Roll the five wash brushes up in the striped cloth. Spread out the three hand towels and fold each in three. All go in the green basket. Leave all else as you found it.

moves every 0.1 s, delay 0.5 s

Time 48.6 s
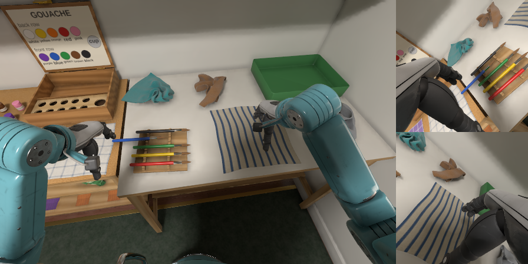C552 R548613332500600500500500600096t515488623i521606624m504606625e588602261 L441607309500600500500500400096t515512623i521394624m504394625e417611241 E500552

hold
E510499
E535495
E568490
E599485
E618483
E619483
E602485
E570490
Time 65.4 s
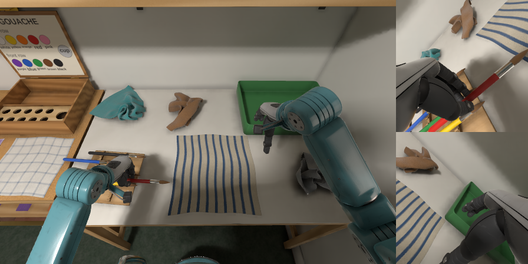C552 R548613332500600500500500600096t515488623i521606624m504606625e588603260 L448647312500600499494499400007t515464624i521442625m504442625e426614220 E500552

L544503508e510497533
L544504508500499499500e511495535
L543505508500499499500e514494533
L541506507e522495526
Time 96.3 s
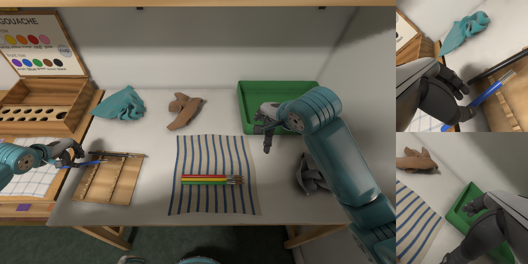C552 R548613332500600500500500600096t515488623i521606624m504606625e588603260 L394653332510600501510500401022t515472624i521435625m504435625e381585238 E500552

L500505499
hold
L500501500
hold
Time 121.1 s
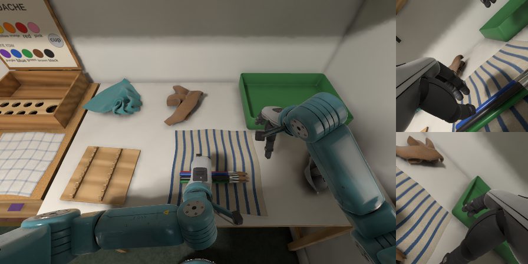C552 R548613328500600500500500600096t515488623i521606624m504606625e589603257 L504634310500593538501538407019t515470625i521436625m504436625e431606263 E500552

hold
R497504493t500502501i500498501m500498500 L495500498498500500500t500501500i500499500m500499500
R495509486t500503501m500499500 L490500495496500500500t500502500
R494511484501500500500t500511503i500493502m500496501 L488500494495500500500
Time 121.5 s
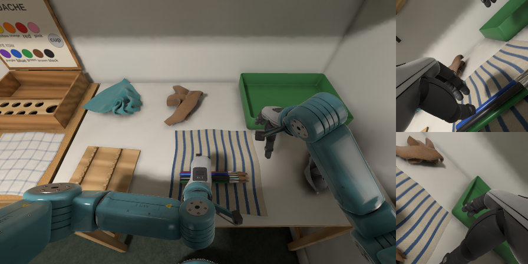C552 R548613328500600500500500600096t515488623i521606624m504606625e589603257 L504634310500593538501538407019t515470625i521436625m504436625e431599273 E500552

R493511484t500503501i500495501m500495500 L488500494495500501500i500499500m500499500
R494511484t500504500i500495500m500491500 L488500495496500501500
R495510485t500504499i500495499m500489499 L489500495496500500500t500501500i500498500m500498500
R494510485501500500500t500509500i500490500m500488500 L490500495495499500500m500499500
R494511486t500510500i500489500m500489500 L491501494495499500500t500502500m500499500e492497501
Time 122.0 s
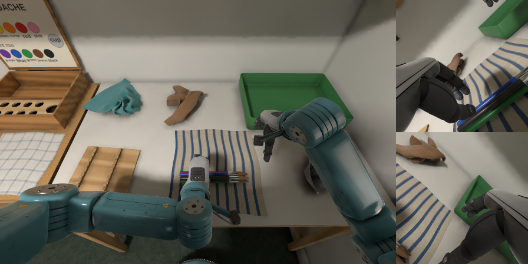C552 R547615325500600500500500600096t515490624i521604625m504605625e589605255 L502634309500594535500535406020t515471625i521435625m504435625e429599272 E500552

R495511486t500510500i500490500m500495500 L492501494495500500500m500499500e492497501
R495511486500499500500t500509500i500495500m500495500 L492501495495500500500t500502500i500499500
R496511487t500509500i500496500m500495500 L493500495495500500500m500499500
R496511487t500509500i500493500m500493500 L494500495496500500500i500498500m500499500
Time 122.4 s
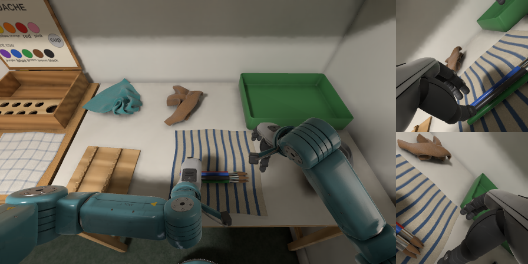C552 R545619318500600501500499600084t515497625i521596626m504596625e589607248 L497634307500596529500529404023t515472625i522434625m504434625e424599271 E500552

R496511487501500500500t500504500m500493500 L495501495495500500500
R496511487t500505499i500495499m500497499 L496501494495500500500t500501500m500499500
R497511488t500500499i500498500m500498500 L497501494495500501500m500499500
R497511488t500503500i500495500m500495500 L498502495496500501500
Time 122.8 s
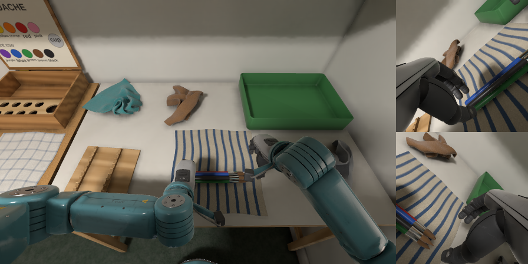C552 R542624312500600502500498600061t515509625i521584626m504586625e590609242 L494634304500598521501521402026t515474625i522433625m504433625e421598271 E500552

R497511489t500503500m500496500 L499502495497500500500
R497511489501500500500t500504500i500495500m500495500 L500503494
R497511489t500504500i500496500m500495500 L500504494499500500500
R498511489t500504500 L500506494499500500500
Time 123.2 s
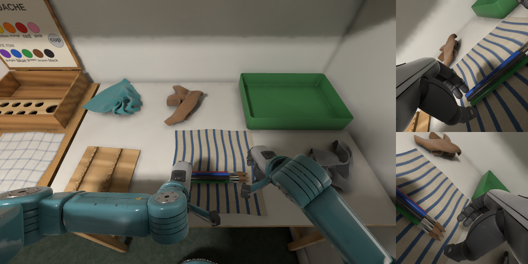C552 R541628307500600503499497600046t515516625i521577625m504578625e590610235 L492634301500599514501514401028t515475625i522431625m504432626e418598270 E500552

R498511490t500504500i500497500m500499500 L500507494498500500500
R498511490t501514497i500490498m500496499 L500508494
R497511490t500502500i500498500m500499500 L500509494499500500500
R498511490501500500500t500498500i500502500 L500509494499500500500
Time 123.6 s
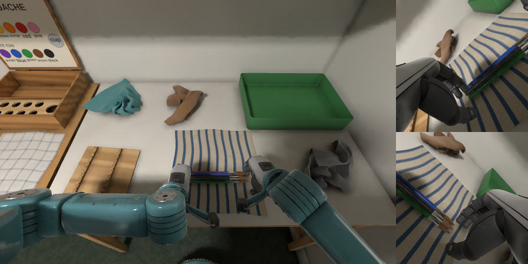C552 R539633302500600504499496600038t515520624i521573625m504574625e591610229 L491635299499600510501510400029t515475625i522431625m504431626e418598269 E500552

R498511491t499494501i500505501 L500510495499500500500
R499511491 L500511495499500500500
R499511492 L500511494499500500500e499501498
R499511493 L500510494499500500500
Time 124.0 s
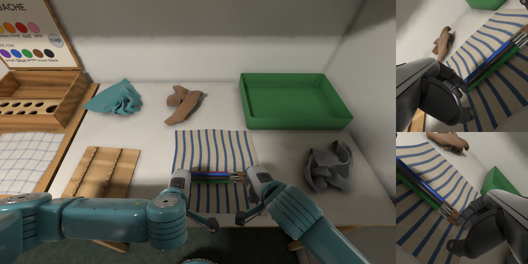C552 R538638298500600504499496600027t516527624i521567625m504570625e591610224 L491638296499600508501508400029t515475625i522431625m504431626e418599268 E500552

R500507495 L500506497
hold
hold
hold
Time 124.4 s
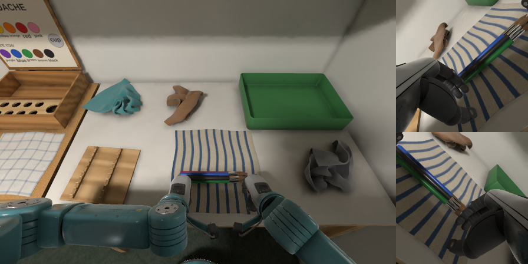C552 R537642294500600505499495600029t515525624i521569625m504569625e592609219 L491643294499600506501506400029t515475625i522431625m504431626e418601266 E500552

R500502501 L500503500
R500505501e503499502 L500505500
R500506500 L500505500
R500505500 L500504500
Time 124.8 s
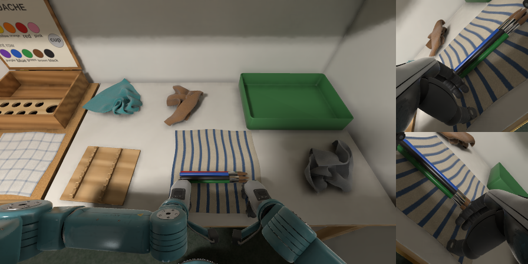C552 R537645291500600505499495600029t515525624i521569625m504569625e592609216 L491645292499600505501505400029t515475625i522431625m504431626e418601265 E500552

R500504500 L500504500
R500503500 L500504500
R500503500 L500505500
R500504500 Lt501501500
Rt501499501 L499505500
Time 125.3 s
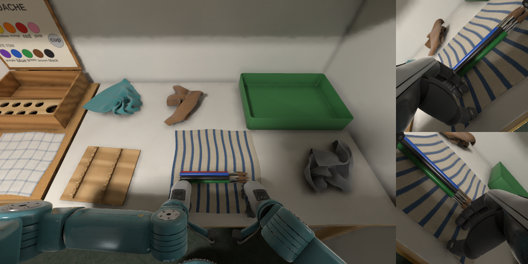C552 R537647292500600505499495600029t515525624i521569625m504569625e593608217 L491647292499600505501505400029t515475625i522431625m504431626e418601265 E500552

hold
Lt502502500
hold
L500505500500500500500t502502500
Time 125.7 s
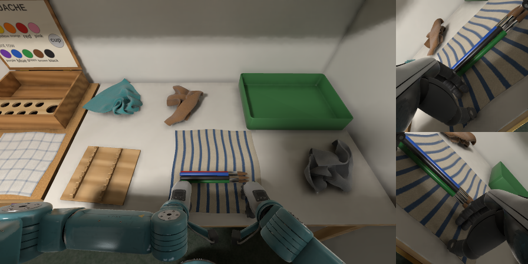C551 R537648292500600505499495600029t515525624i521569625m504569625e593608217 L491648292500600505501506400029t514475625i522431625m504431626e418601265 E500552

R500503500 L500503500t502502500
R500502500t501500500 L500502500t502500501i500501500m500501500
Rt501505499i500497499m500499500 Lt501498500i499503499m500502499
R500502501t501501500i500499500 L500502501t501491499i499506499m500504499
Rt501504500i500498500 Lt501499500i500501500m500501500
Rt501507499i500496500m500498500 Lt501495499i500503499m500502499
Rt500499500i500501500m500499500 Lt500504501i500497500m500498500
Rt501500500i501500500 Lt500502501i500499501m500500501
Rt500497500i500501500m500499500 Lt501497500i500502500m500501500
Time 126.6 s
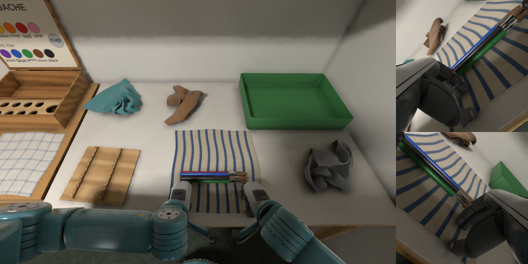C552 R537648292500600504499496600028t515525624i521568625m504569625e593608217 L491648292500600505501505400028t514475624i521432625m504432625e418601265 E500552

Rt500498501 Lt500501500i500499500m500500501
Rt500497501 Lt500501501i500499500m500501500
R500501501t500498501 L500501501t500501500i500499500
Rt500504499i500496499m500498499 Lt501494499i500505499m500503499
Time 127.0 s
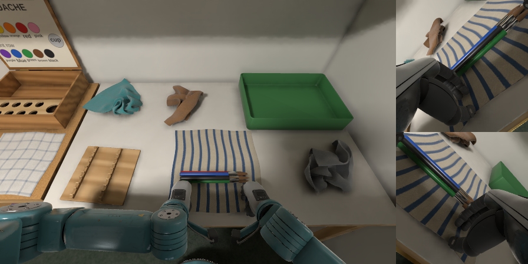C552 R537648292500600505499495600021t515530624i521565625m504567625e593608217 L491648292500600505501505400021t515471623i521435624m504434624e418601265 E500552

Rt500501500i500499500m500498500 L500502501t500501501i500500501m500501500
Rt500504499i500499500m500499500 Lt501494499i500502500m500502499
Rt501509498i500495499m500498500 Lt500502501i500499501m500500501
Rt500499501i500500501m500500501 Li500501500
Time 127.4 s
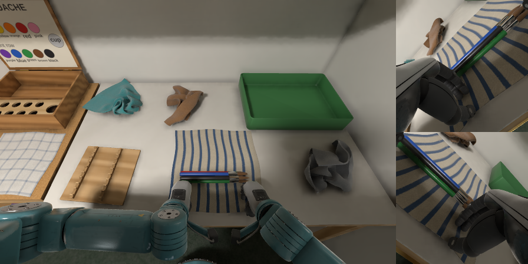C552 R537648292500600505499495600022t515529624i521566625m504566625e593608217 L491648292500600505501505400022t515471624i521434625m504433625e418601265 E500552

R500501501t500499500i500501500m499500500 Lt500502500m500499500
Rt500504499i500497499m500497499 Lt500496499i500504499m500502499
Rt500499501i500499500m500499500 L499501501t500499500i500502499
R500500501t500506499i500494499m500497500 Lt501492498i500506498m500504499
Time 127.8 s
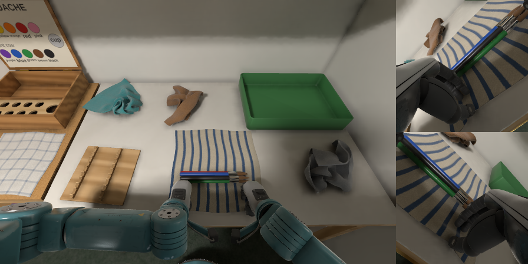C552 R537648292500600505499495600019t515530624i521565625m504565625e593609217 L491648293500600505501505400018t515469624i521435625m504435625e418601265 E500552

Rt499497501i500500501m500499501 L500501501t500503501i500499500m500500501
R500501501t500505499i500497499m500498499 Lt500495499i500503500m500502500
Rt501509497i500495498m500496498 Lt499504502i500498502m500501501
Rt501508498i500495499m500497499 Lt500499500i500500501m500502499
